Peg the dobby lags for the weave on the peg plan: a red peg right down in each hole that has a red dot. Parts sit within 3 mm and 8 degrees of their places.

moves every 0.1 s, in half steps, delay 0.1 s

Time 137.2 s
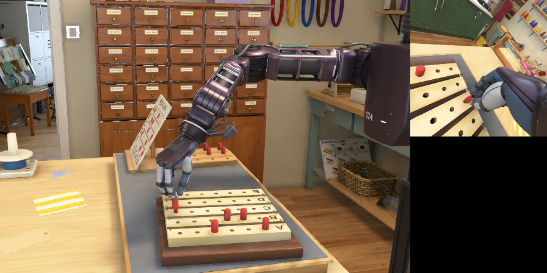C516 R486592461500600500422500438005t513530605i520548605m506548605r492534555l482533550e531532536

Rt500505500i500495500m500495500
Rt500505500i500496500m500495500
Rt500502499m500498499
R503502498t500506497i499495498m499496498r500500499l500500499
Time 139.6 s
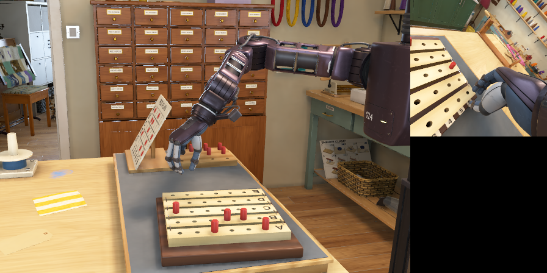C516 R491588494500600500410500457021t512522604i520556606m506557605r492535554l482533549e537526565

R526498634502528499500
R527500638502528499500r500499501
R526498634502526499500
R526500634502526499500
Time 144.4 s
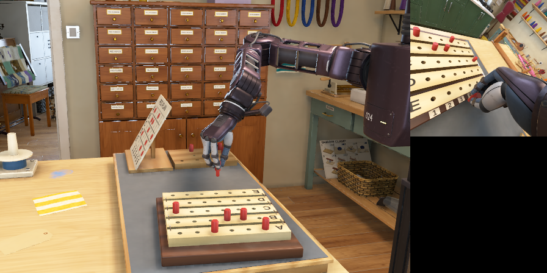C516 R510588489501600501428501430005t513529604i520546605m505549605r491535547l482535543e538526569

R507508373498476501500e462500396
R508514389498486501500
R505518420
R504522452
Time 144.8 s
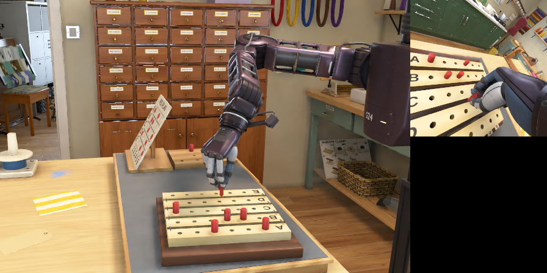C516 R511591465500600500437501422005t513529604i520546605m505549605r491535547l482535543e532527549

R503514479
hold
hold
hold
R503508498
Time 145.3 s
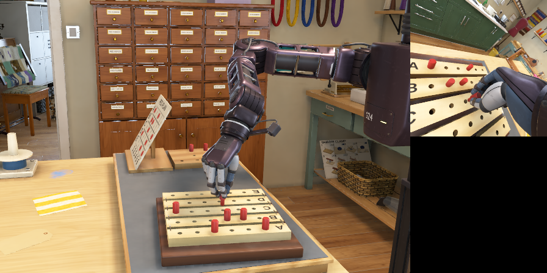C516 R511593464500600500437500422005t513529604i520546605m505549605r491535547l482535543e532529547

R503516498t499511496i499495498r500501499
R503520498
R503518498
R503516498
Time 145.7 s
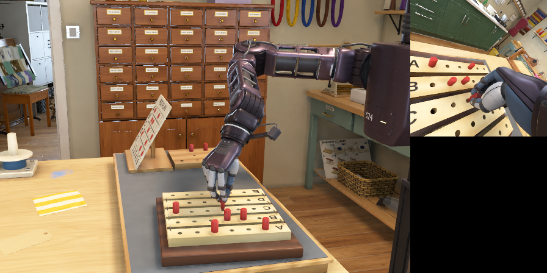C516 R512596464500600500437500422005t512529604i520545605m505549605r491536547l482535543e531531546

R503514501
R503512501
hold
hold
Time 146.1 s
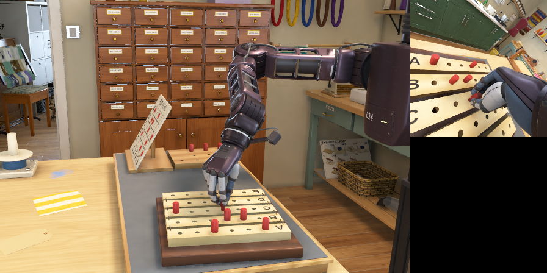C516 R512597464500600499437500422005t511529604i520545605m505549605r491536547l482535543e531532546

R502506499t502510497i499496499m500493497
hold
R502504499t501505499i499498500m500497499
R502498499t499500500i500500499m499500500
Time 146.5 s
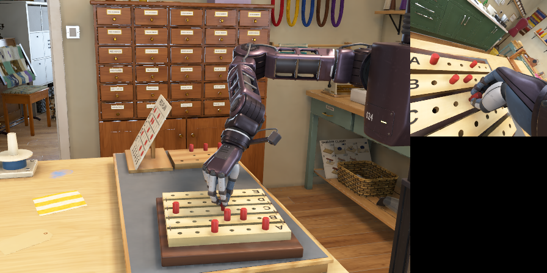C516 R512597464500600500437500422006t511529604i520545606m505549605r491536547l482535543e531532546

R502490499t500498500i500502499m500502500
R502482499t500497500i500504500m500503500
R502476499i500503500m500503500
R502472499m500501500
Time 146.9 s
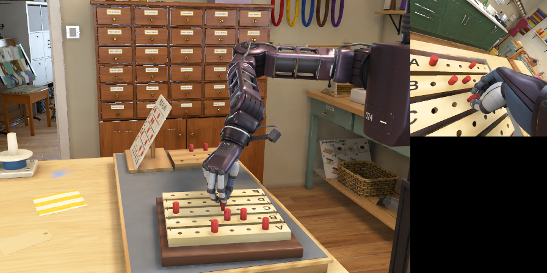C516 R512594464500600500437500422012t511526604i520549605m505553605r491536547l482535543e532530547

R499476498t500501500i500504500m500501500r500500501l500500501
Rt501500500r500499503l500499503
hold
R503500498t501499500i500502500r500499505l501499504
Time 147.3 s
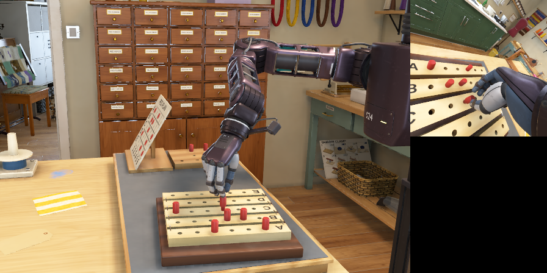C516 R511592464500600500437500422014t512526604i520552605m505553605r491535549l482534545e532528547

Rt501504500i500495500m500495500r500499506l501499505
R503498498i500496500
Ri500495500m500495500
Rt500503500i500495500m500495500
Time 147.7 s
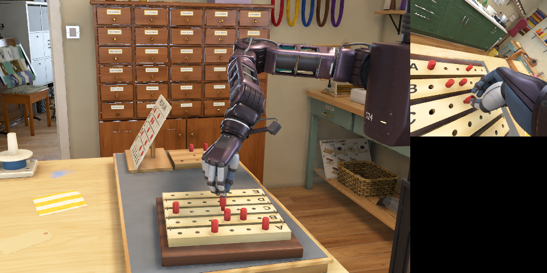C516 R511592464500600500437500422006t513530604i520549605m505549605r491534555l482533550e532528547

Rt500503500i500495500m500495500
Rt500503500i499495500m500495500
Rt500504500i499496500m500496500
hold
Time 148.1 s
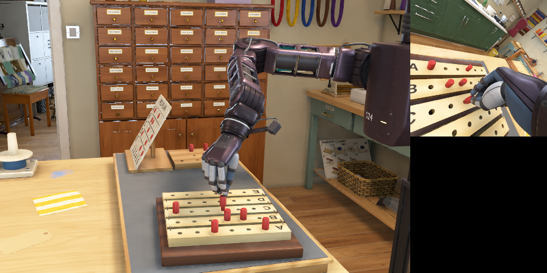C516 R511592464500600500437500422000t513533604i520543606m505543605r491534555l482533550e532528547

R502502499t500504501
R502506499t500503499i500497499m500498499
R502512499t501507497i499496498m500497498r500500498l500500498
R503518498t500502499i500498499m500499499
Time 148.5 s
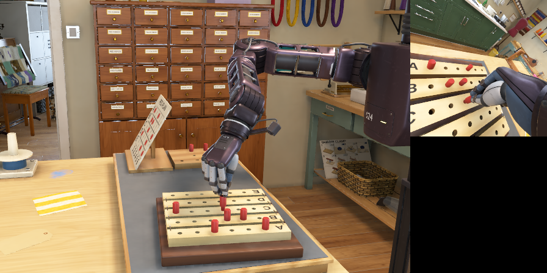C516 R511593464500600500437500422000t513535604i520541605m505541604r491534554l482533549e532529547

R503524498t501507498i499496499m500496499
R503528498t501508497i499494498m500495499r500500498l500501498
R501528497
R501526497t501509497r500500498
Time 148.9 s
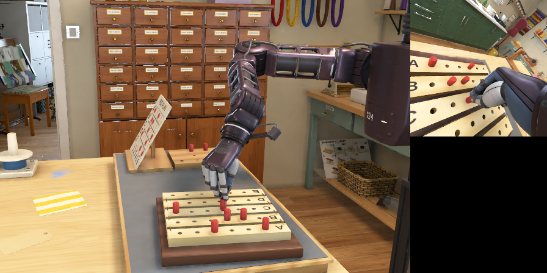C516 R511595464500600500437499422000t513534605i520539605m506538604r491534552l482534547e531531546

R502522499r500501498l501500499
R502522499
hold
Rl500500499
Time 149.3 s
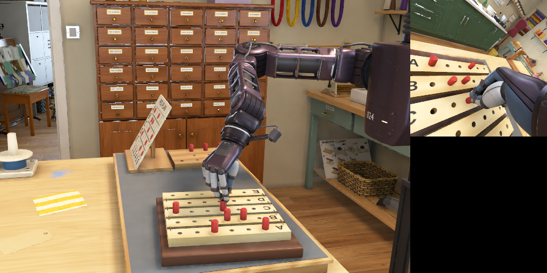C516 R512595464499600499437499422000t513533605i521539605m506538604r492535550l482534546e531531546

hold
R500518500
R500504500
R502486506t501509497
R503466537502510499500t500504498i500501500m500502500r500500501l500500501
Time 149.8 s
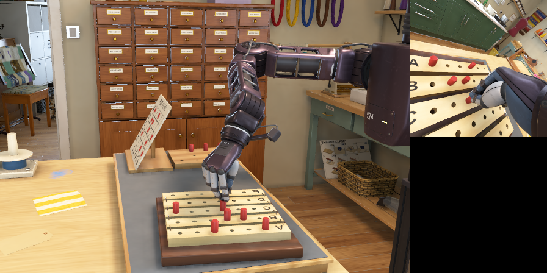C516 R511594465500600500437500422000t513534605i521539605m506539605r492535550l482534545e532531547

R505452573500520500500t500495500i501510502m500511501r500500502l500499503
R510462609500528500500t499488500i500515501m500516501r500501503
R512480627500534500500i499514500m500515500r500500502l501500503
R512494634500536500500t500492500i499510499r500500502e546492613
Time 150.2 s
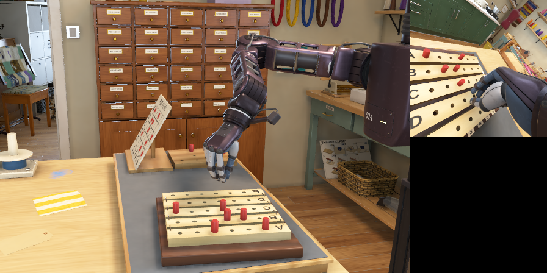C516 R512588483500600500424500435015t512525604i521552606m506554605r492535553l482533549e536527564

R509498633500536500500m499503500
R510500635502536499500l500500501
R510500635502536499500r500499501
R510500635502536499500
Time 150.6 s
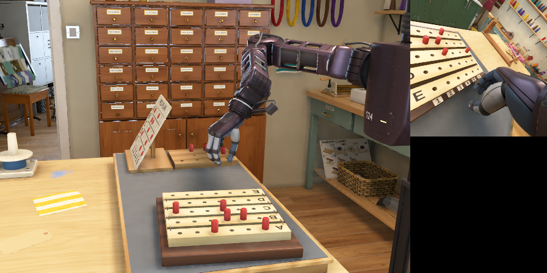C516 R514588511500600499411500455022t513522604i520557605m505557605r492535554l482533550e549527586

R510500635502536499500
R510500635502536499500r500499501
R509500633502536499500
R510500635502538499500
